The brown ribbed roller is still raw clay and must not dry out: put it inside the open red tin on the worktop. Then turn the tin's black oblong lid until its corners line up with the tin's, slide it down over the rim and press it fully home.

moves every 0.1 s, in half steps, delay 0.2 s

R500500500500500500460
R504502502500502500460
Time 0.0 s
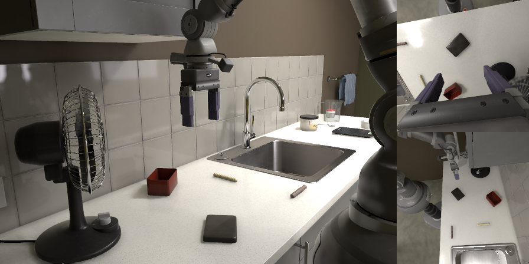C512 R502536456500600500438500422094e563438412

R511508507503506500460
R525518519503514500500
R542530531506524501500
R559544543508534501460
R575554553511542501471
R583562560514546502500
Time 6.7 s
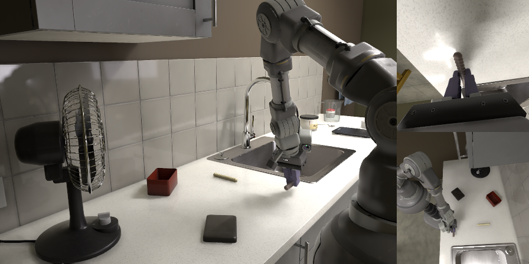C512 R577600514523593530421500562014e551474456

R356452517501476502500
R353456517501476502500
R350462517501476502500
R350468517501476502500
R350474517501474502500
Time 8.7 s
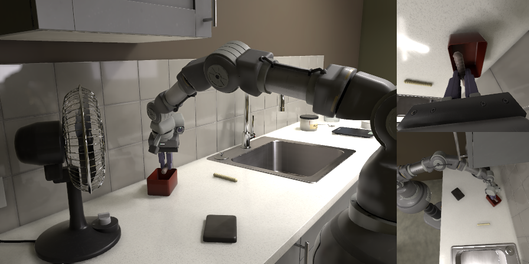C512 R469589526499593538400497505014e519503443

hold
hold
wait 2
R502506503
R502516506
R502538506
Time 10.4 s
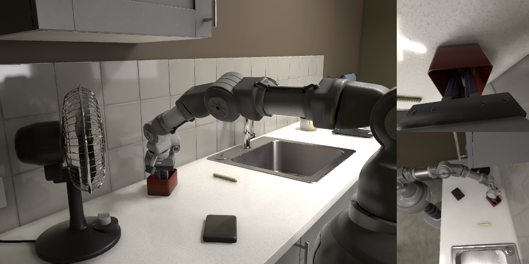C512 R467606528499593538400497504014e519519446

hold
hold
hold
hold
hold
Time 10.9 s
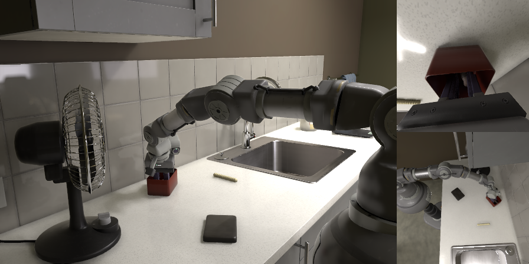C512 R467607528499593538400497504022e519521447

hold
R502486499
R502470499
R500438500
R502408496500500500540
R512388483503500500540
R524382463503500500540
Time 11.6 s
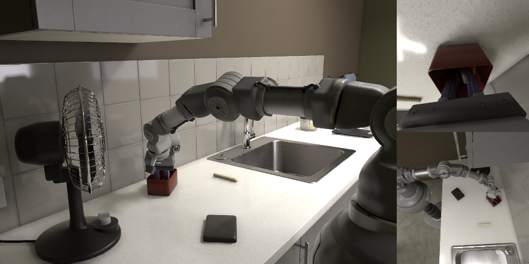C512 R467604528499592538400497504022e519518446

R545410431506502498540
R564446401506502498540
R580480378508504497532
R588500367508504497500
R591510364509504495500
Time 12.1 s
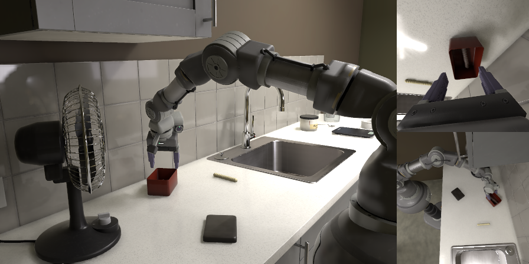C512 R471586520498591540400496505083e518493437

R593518366509504495500
R591526367509504495500
R591530367509504495500
R590536368509504495500
R588540369509504495500
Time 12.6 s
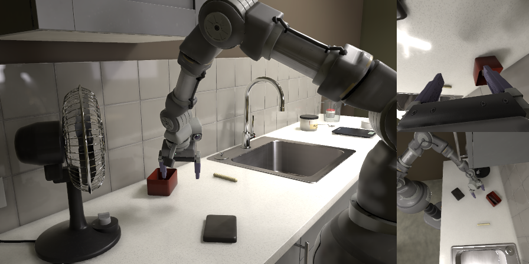C512 R487587496500589546400497506094e517476415

R586546371509504495500
R586550373508504497500
R579548381508504497500
R572544395508504497500
R557534417
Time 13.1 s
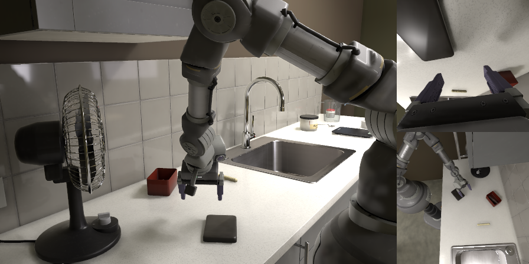C512 R503595471503586551400499508094e513475393

R543526441
R526514465
R515508483502500499500
hold
hold
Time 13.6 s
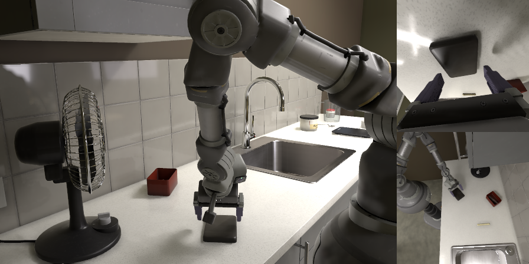C512 R514601456505584554400500510094e512480379

R500500500
hold
hold
R499506498
R499514498
R499522498
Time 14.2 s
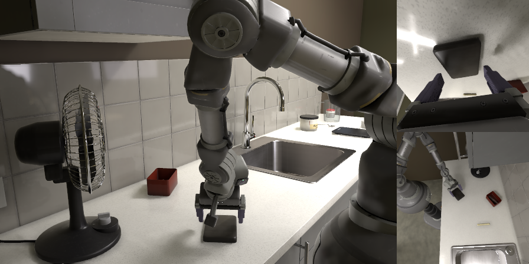C512 R514602455505584555400500510094e511481377

R499528498
R499526498
R500522500
R502516499
hold
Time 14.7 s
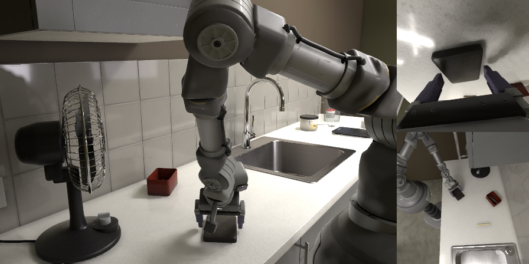C512 R514606455505584555400500510094e510485378

hold
R500500500
hold
R500500500499502498480
hold
hold
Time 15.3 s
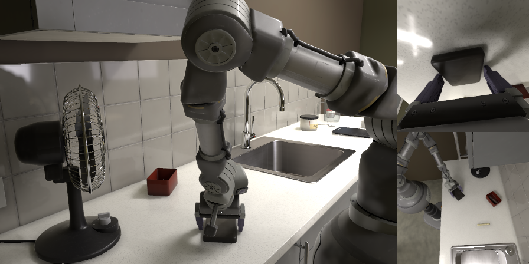C512 R514607455505584554400500510094e509486378

R500498500500500500500
hold
hold
hold
hold
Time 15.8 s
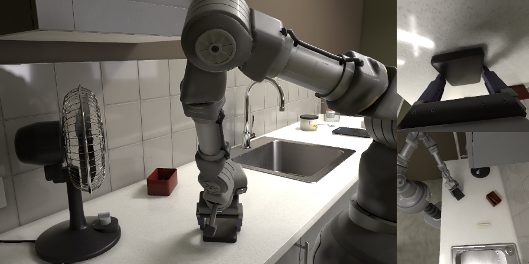C512 R514607455506584554401500510085e509486378

R500488500
R498476504
R488456520
R474444541500502500500
R455438572
R439440597500504500500
R428444613
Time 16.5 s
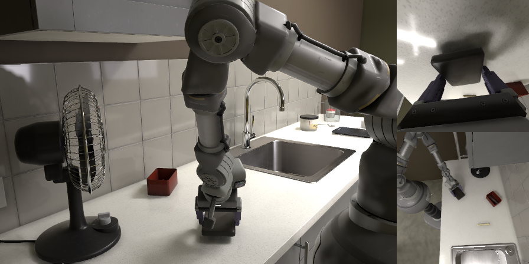C512 R513603456506584554401500510085e511482379

R422446620501504502500
R420452624501504502500e500500587
R418456626501504502500e498512591
R420466627501504502500
R418474628501504502500
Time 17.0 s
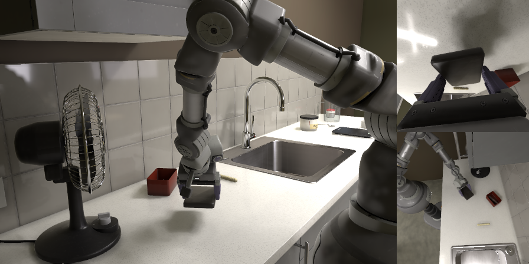C512 R500592476508584554401501513085e511479391

R417484627
R415492628501502502500
R415500628501504502500
R415506628
R421512619501504502500
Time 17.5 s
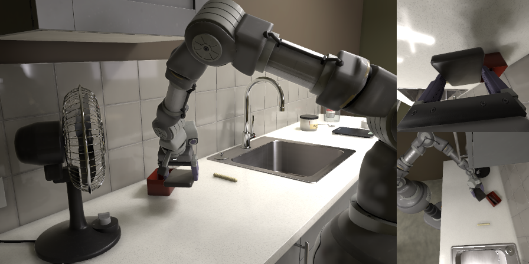C512 R484588500509584553401501516085e510486410

R429514607
R446512583
R462508558
R478504533
R487502516
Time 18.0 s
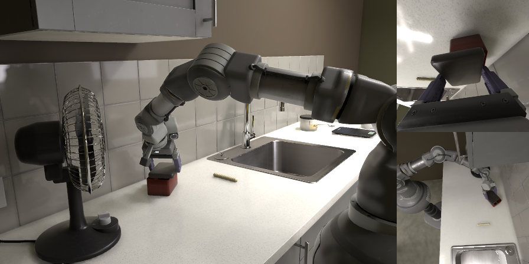C512 R470589522511584553402501518085e511505429

hold
hold
hold
hold
R497504502491502492500
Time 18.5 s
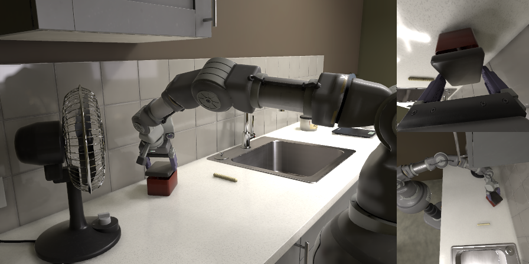C512 R467590526510584554402500518085e512511434

R497506505484502482500
R498510504482502484500
R502512503
R505510496
R505506493
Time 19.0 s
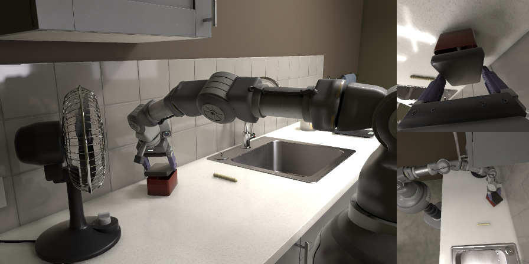C512 R467591527517586548402508519085e515518440

R505504493
R505504493501500502500
R505506493505500503500
R504508492509500508500
R503510495511500511500
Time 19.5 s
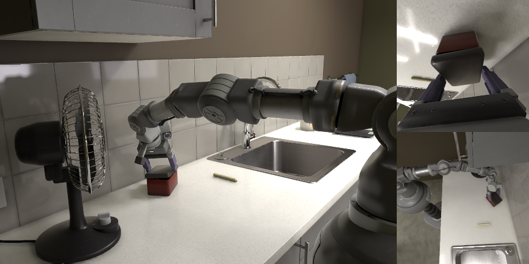C512 R468592526517587547402509519085e515520441

R503510495513500513500
R503510498510500510500
R502510499
hold
hold
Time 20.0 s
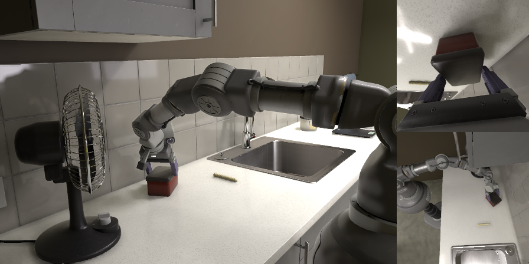C512 R468594525511584553402501519085e512513435

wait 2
R502508499
R502516499
R502526499
R502532499
R502538499
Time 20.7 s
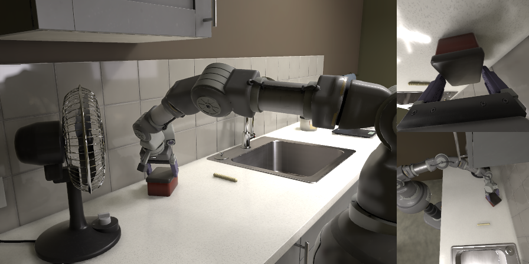C512 R468595526511584554402500519085e512513434

R502542499
hold
hold
hold
hold
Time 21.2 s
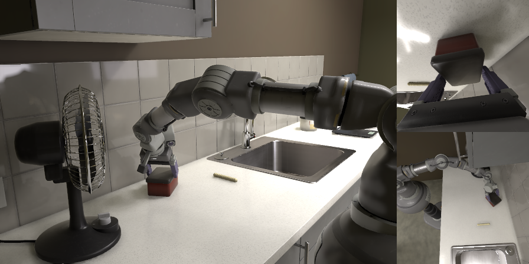C512 R468595526510583555402500519085e511515434

hold
R502522499
R502506499
R502498499
R502492499
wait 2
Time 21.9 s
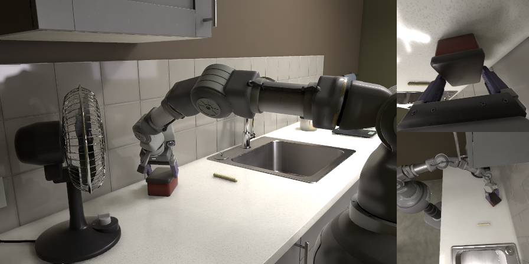C512 R468595526510583555402500519085e511514433

hold
hold
hold
hold
hold
hold
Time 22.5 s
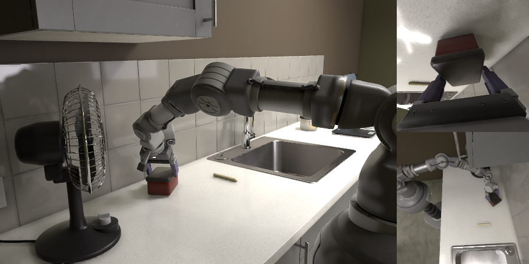C512 R468595525511584553402501519085e512513434

R502496499
hold
hold
R500498500
hold
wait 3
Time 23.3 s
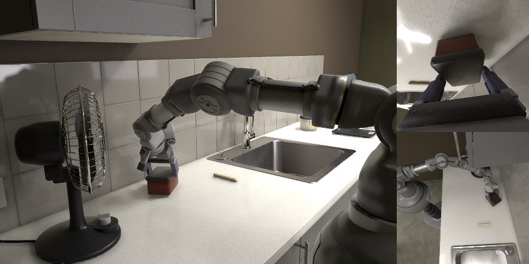C512 R468594525511584553402501519085e512513434

R502502499
R502506499
hold
R500506500500500500510
hold
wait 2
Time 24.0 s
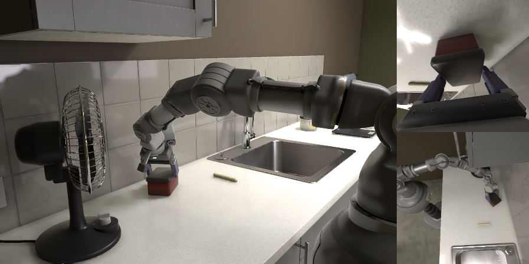C512 R468595525511584553402500519085e512513434

hold
hold
R502498499
R502490499
R502476499
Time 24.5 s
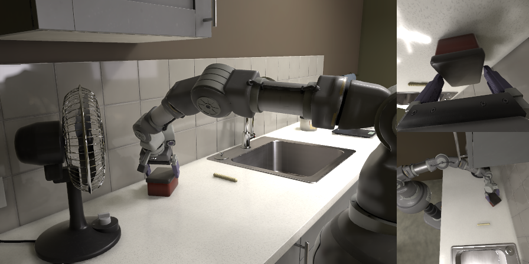C512 R468595525511584553402501519094e512514434

R503456498
R507438492
R521428478
R536422461
R549424449
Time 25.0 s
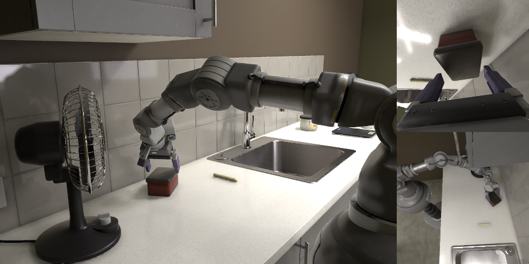C512 R469589525511584553402500519094e512510433

R553428445
R547444453
R536458464
R523476477
R511488489
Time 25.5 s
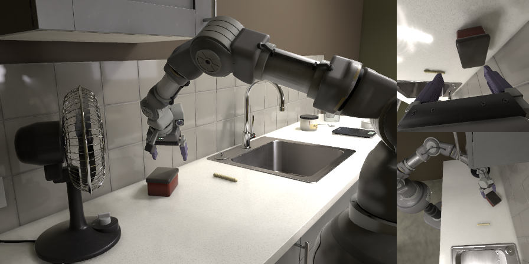C512 R477576517510584553402500519094e512491423

hold
hold
hold
hold
hold
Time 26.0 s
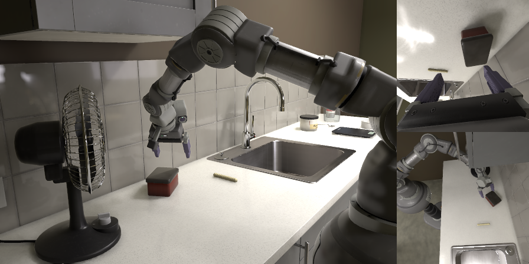C512 R479574515511584553402500519094e513486420

hold
hold
hold
hold
hold
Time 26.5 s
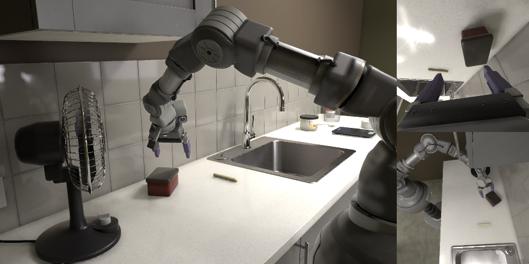C512 R479574515511584553402501519094e513486420

done
